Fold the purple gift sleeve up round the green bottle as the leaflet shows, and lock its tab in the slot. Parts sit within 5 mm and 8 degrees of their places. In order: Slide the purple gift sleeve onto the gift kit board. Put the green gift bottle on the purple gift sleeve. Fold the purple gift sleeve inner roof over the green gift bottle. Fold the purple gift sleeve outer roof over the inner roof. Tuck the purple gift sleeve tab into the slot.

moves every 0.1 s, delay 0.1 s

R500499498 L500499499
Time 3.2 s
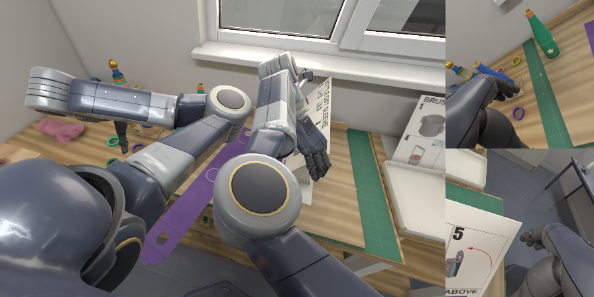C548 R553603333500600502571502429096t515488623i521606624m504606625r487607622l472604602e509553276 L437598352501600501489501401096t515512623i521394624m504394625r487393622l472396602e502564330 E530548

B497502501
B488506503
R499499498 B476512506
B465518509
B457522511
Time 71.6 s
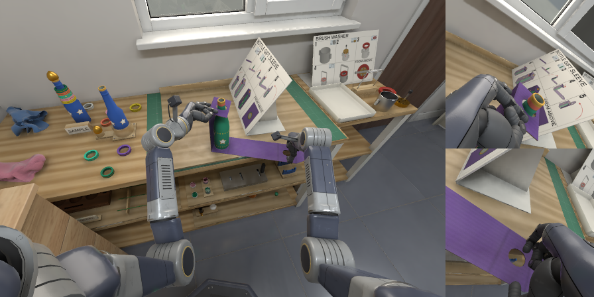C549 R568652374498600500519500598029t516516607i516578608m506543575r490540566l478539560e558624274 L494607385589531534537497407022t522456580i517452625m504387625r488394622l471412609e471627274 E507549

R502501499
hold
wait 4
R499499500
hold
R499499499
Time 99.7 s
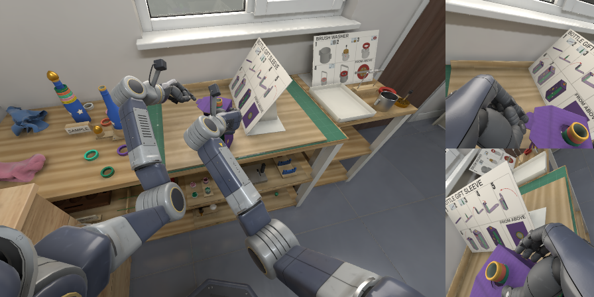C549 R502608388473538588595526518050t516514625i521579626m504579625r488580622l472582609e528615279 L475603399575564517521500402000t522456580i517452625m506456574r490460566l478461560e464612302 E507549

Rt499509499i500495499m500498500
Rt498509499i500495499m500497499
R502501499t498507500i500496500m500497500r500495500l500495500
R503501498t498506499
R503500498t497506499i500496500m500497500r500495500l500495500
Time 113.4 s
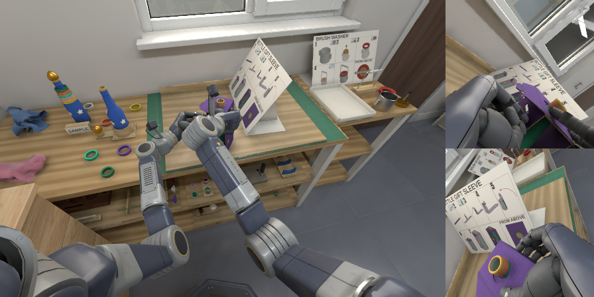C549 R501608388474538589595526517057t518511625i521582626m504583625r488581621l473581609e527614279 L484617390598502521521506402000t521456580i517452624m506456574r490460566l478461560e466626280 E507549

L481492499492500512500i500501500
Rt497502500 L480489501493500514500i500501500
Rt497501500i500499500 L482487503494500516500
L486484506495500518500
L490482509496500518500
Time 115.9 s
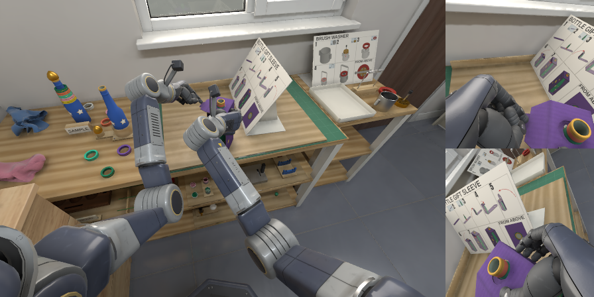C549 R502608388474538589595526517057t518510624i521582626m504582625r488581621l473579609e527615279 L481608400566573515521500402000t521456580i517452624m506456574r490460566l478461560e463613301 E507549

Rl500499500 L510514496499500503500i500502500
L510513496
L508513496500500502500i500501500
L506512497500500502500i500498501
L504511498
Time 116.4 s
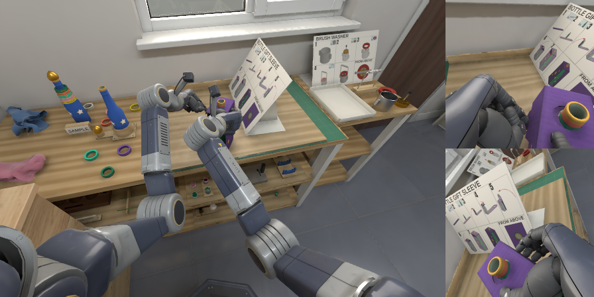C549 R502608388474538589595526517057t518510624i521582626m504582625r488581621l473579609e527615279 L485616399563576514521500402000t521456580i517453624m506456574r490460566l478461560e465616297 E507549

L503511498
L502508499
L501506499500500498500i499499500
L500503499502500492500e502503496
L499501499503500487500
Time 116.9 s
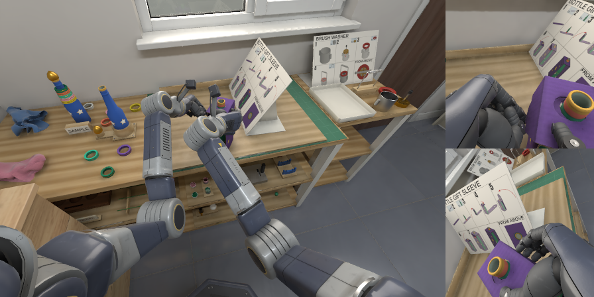C549 R502608388474538589595526517057t518510624i521582626m504582625r488581621l473579609e527615279 L486620398567573514521500402000t521456580i517453624m506456574r490460566l478461560e465618295 E507549

L500499498504500484500i499497501
L500498498504500483500
L500498498504500483500i499497501
L501497498504500484500
L502497498504500484500i500501500
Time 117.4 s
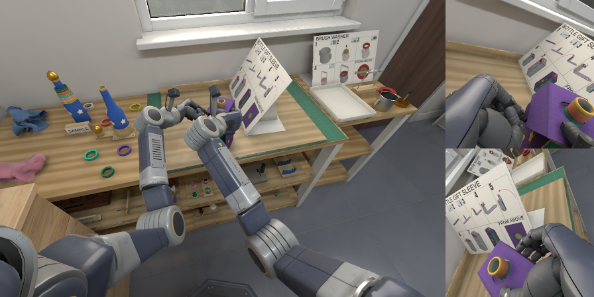C549 R502608388474538589595526516057t519510624i521582626m504582625r488581621l473579609e528615279 L486619398586547518521500402000t521456580i517449625m506456574r490460566l478461560e464621291 E507549

L503497498504500484500
L502496499504500484500i500503499
L501496499504500483500
L500496499503500486500
L499495499502500490500i500502499
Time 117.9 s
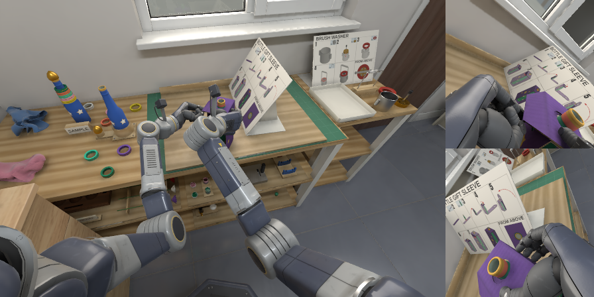C549 R502608388474539589595526516057t519510624i521582626m504582625r488581621l473579609e527615279 L487617398596519521521500402000t521456580i517450625m506456574r490460566l478461560e465623288 E507549

L499494499502500492500i500503499
L499494499502500493500i500501500
L500494499
L502493498500500499500i500503499
L502492498
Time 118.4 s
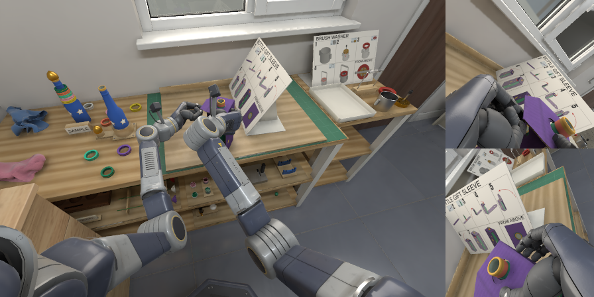C549 R502608388474538589595526517057t518510624i521582626m504582625r488581621l473579609e527615279 L487613398597508521521500402000t521456580i517451625m506456574r490460566l478461560e465622288 E507549

L502493499
L499498500500500501500i500502499
L496505500500500503500
L491507502499500507500
L489504503497500512500i500501500
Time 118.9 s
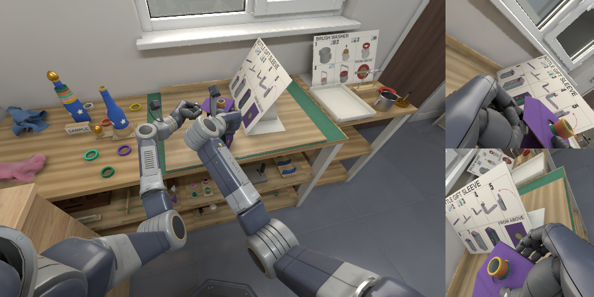C549 R502608388474538589595526517057t518510624i521582626m504582625r488581621l473579609e527615279 L485614399597514521521500402000t521457580i518455623m506456574r490460566l478461560e464622289 E507549

L487500504496500515500
L487496504497500517500i500499500
L487491504497500518500i499497501
L488487504496500518500
L491484503496500518500
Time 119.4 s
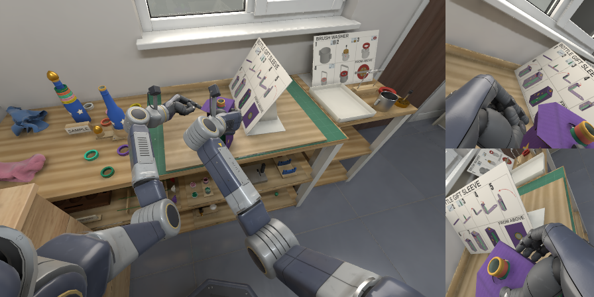C549 R502608388474538589595526517057t518510624i521582626m504582625r488581621l473579609e527615279 L477613401588545519521500402000t521456580i517453624m506456574r490460566l478461560e460618296 E507549

L496482502496500518500i500499500
L501481500496500518500
L504482499496500518500
L507485498496500516500i500501500
L508488497497500513500i500502500
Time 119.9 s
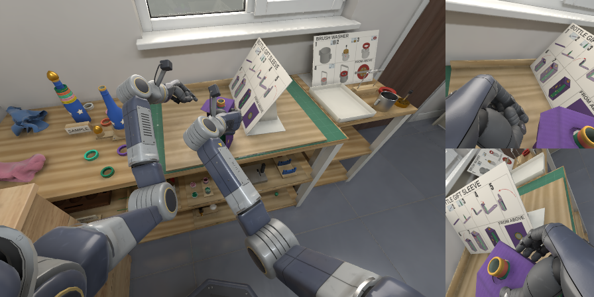C549 R502608388474538589595526517057t518510624i521582626m504582625r488581621l473579609e527615279 L476605402568572514521500402000t521456580i517452624m506456574r490460566l478461560e460611304 E507549

L506493497499500508500i500501500
Li500499500
hold
hold
Rt496504500l500503500 Li500498501
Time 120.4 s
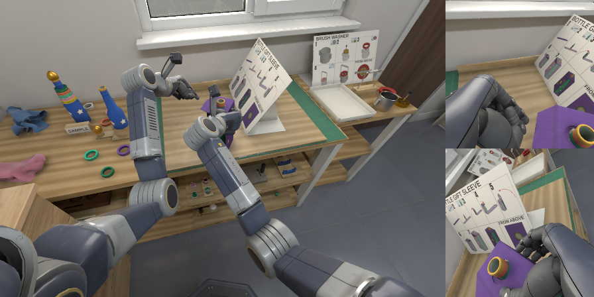C549 R502608388474538589595526517057t518510624i521582626m504582625r488581621l473579609e527615279 L477603401563577514521500402000t521456580i518454624m506456574r490460566l478461560e460609305 E507549

Rt495505501m499499500 Li500498501
Rt495504501l500503500
Rt495505500l500502500
hold
hold
Rt496503499m501498500
Rt495502499i501501500
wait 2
L506499498499500505500
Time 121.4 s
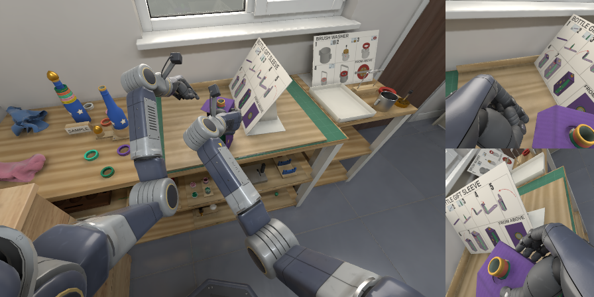C549 R502608388474538589595526517057t518510624i522583626m504581625r488581621l472583609e527615279 L478603401563576514521500402000t521456580i518453624m506456574r490460566l478461560e460609305 E507549

L510500497498500509500
L511503496498500509500
L509507497498500507500
L506510497499500504500
L504512498500500502500
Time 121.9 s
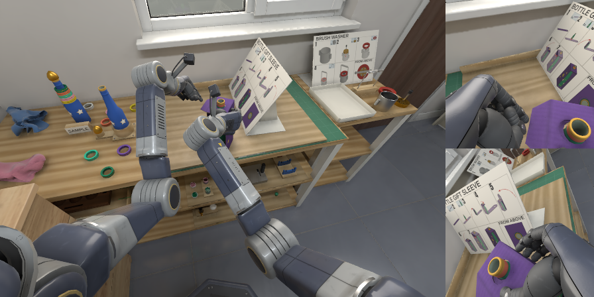C549 R502608388474538589595526517057t518510624i522583626m504581625r488581621l472583609e527615279 L481606400553584511521500402000t521456580i518453624m506456574r490460566l478461560e462609305 E507549

L505513497
L507513497
L507512497i499500500
L506511497
R500500499 L504508497i499499500
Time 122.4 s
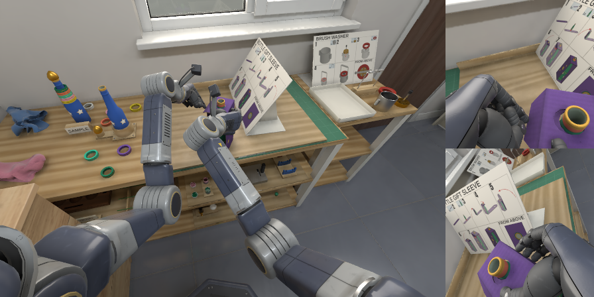C549 R502608388474538589595526516057t518510624i522583626m504581625r488581621l472583609e527615279 L484613399552585511521500402000t521456580i517452624m506456574r490460566l478461560e462613301 E507549

R500499500 L503505498
R499498500
L502499499
R499497499 L503497498i499498501
R499496499 L503496498i499497501
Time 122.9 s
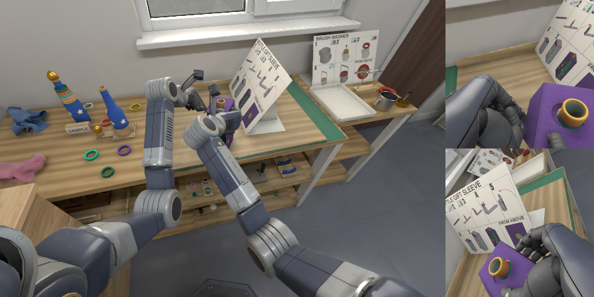C549 R502608388474539589595526516056t517511624i522583626m504582626r488581621l472583609e527614279 L485615399552585511521500402000t521456580i517453624m506456574r490460566l478461560e463613301 E507549

Rt497501500i499498500m500499500 L503496498i499498501
Rm500498499 L503496498i500501500
L504497498
Rt497500501i499497500m500496500 L504497498i500503499
R500501500m500496500 L504497498501500499500
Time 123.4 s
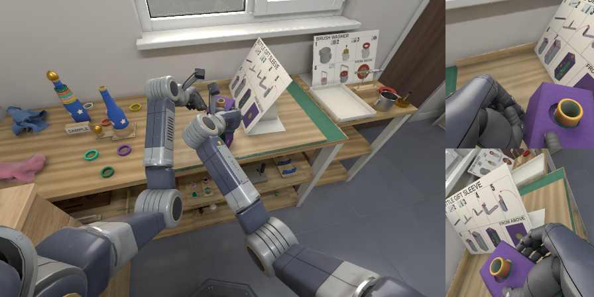C549 R502607388474539589595526516056t516512624i521583626m504583625r488581621l472583609e527614279 L486614398552585511521500402000t521456580i517449626m506456574r490460566l478461560e463613301 E507549

R500502500t496499500i500497500 L503497498501500498500
R500504499 L503496498501500497500
R499505499 L502495498501501496500
L503496499501501496500
Ri501500500m500501500 L503497499501500497500
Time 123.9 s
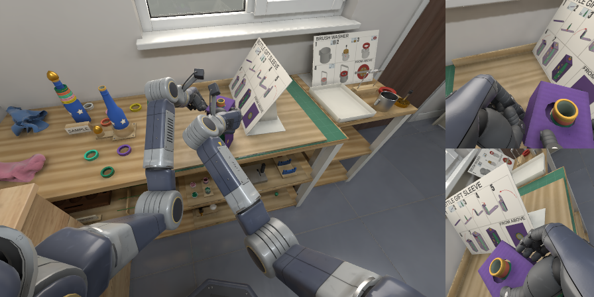C549 R502607388474538589595526517056t518511625i521582626m504581625r488581621l472583609e527615279 L487614398556582512521500402000t521456580i516447626m506456574r490460566l478461560e463614300 E507549

Rt494500500 L503497498501500497500t499500500i501506498
Ri501501500 L503497498501500497500i501507498
L503497498502500497500
R500504500m500498500 L504498498502500496500i501508498
Rm500497500 L504498498502500496500i502510497
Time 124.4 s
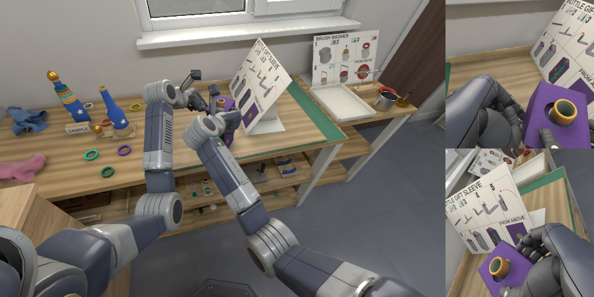C549 R502607388474538589595526517057t519511625i522583626m504583625r488581621l472583609e527615279 L488614398560579513521500402000t521456580i516448626m506456574r490460566l478461560e463615298 E507549

L502499498501500497500i502510496
Lt501500500i501508497
Ri499498500m500499500 L501500499
L499499500501500498500i501508497
R501501499i498497500 L494498501501500496500i501507497
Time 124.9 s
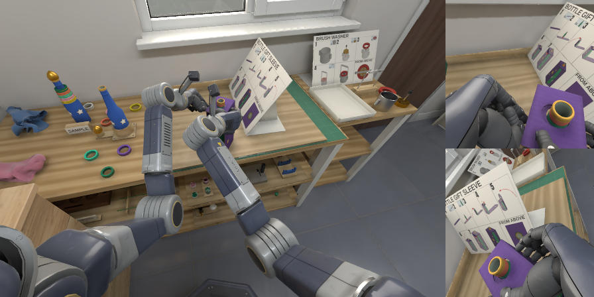C549 R502608388474538589595526517057t517510625i521583626m504582625r488581621l472583609e527615279 L488614398563576514521500402000t521456580i517453624m506456574r490460566l478461560e463616298 E507549

L488494502501500494500i501505498
L483491504502500492500i500501500
Ri501500500m500498500 L480488505502500491500i499496502
L479486506502500492500i499495502
L487490503501500495500i500497501
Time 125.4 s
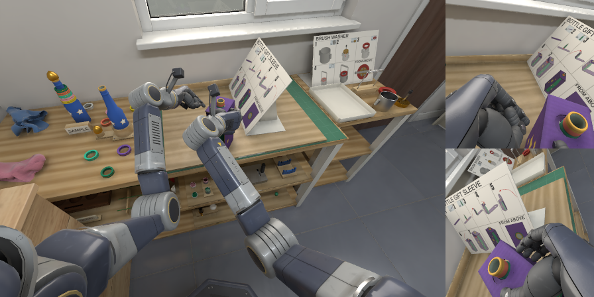C549 R502608388474538589595526517057t517510625i520582626m504581625r488581621l472583609e527615279 L480609400573567516521500402000t521456580i518455624m506456574r490460566l478461560e460614300 E507549

Rm500501500 Li500498501
hold
hold
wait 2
Rt495500500 L500500500
hold
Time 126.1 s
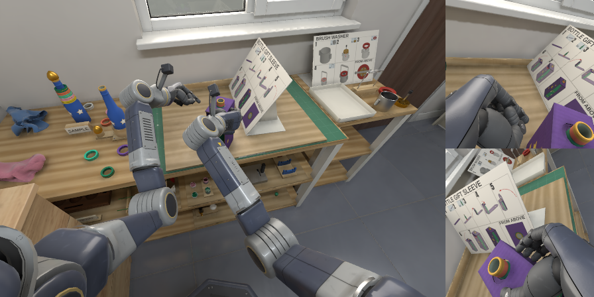C549 R502608388474538589595526517057t517510625i521582626m504582625r488581621l472583609e527615279 L478607401575564516521500402000t521456580i518453624m506456574r490460566l478461560e459614301 E507549

Rm500499500
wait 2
R502501498 L497496498
L491492496
R502501498 L484485495
R503500498 L479480495
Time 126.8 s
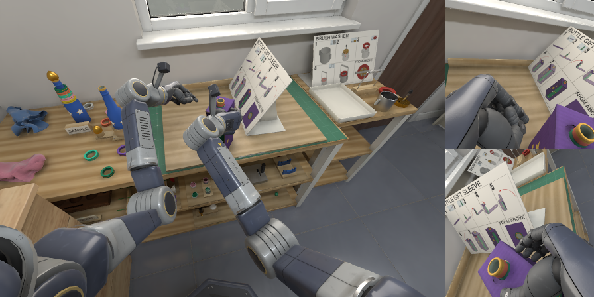C549 R502608388474538589595526517058t517509625i521582626m504582625r488581621l472583609e527615279 L474604400575564516521500402000t521456580i518453624m506456574r490460566l478461560e458613302 E507549

R503499499 L477478494
R503497498 L478479494
R505493493 L483483495
R507488487 L490489496
R508483478t499500500 L496494497
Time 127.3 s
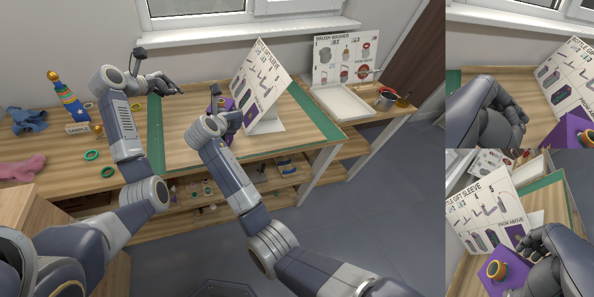C549 R504605385474539588595526517057t512509625i521582626m504581625r488581621l472583609e528616278 L464595398575564516521500402000t521456580i518453624m506456574r490460566l478461560e454609306 E507549

R510481469
R512480464
R512480463
R511480464
R510482466
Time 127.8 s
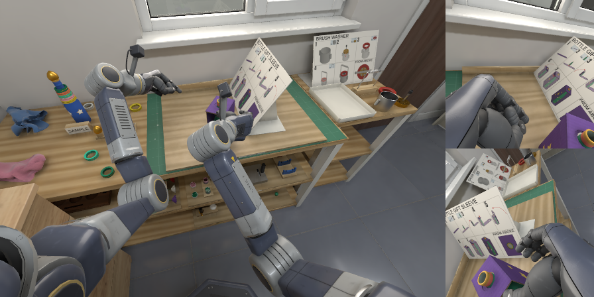C549 R509595367474539588595526517058t512509625i521582626m504581625r488581621l472583609e530621271 L463595398575564516521500402000t521456580i518453624m506456574r490460566l478461560e454609306 E507549

R508486474
R506491483
R503495492
R501498497
hold
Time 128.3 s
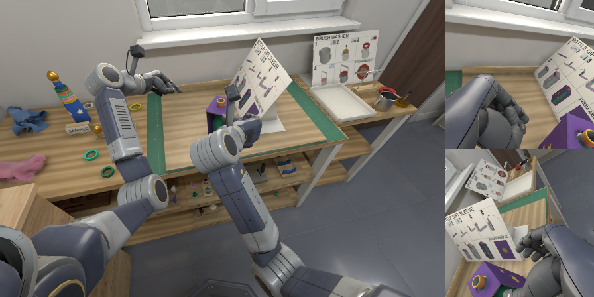C549 R512591359474539589595526517058t512509625i521582626m504581625r488581621l472583609e531623269 L463595398575564516521500402000t521456580i518453624m506456574r490460566l478461560e454609306 E507549

hold
hold
hold
hold
L501498498
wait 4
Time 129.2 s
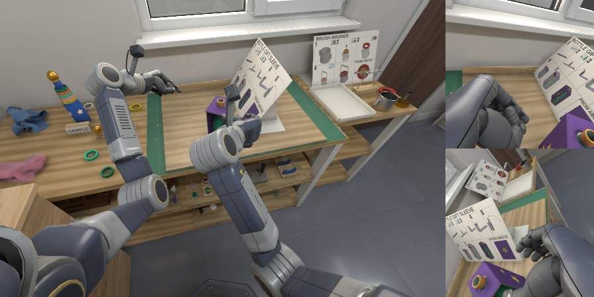C549 R512591359474539589595526517058t512509625i521582626m504581625r488581621l472583609e531623269 L463594398575564516521500402000t521456580i518453624m506456574r490460566l478461560e454609306 E507549

hold
hold
hold
hold
hold
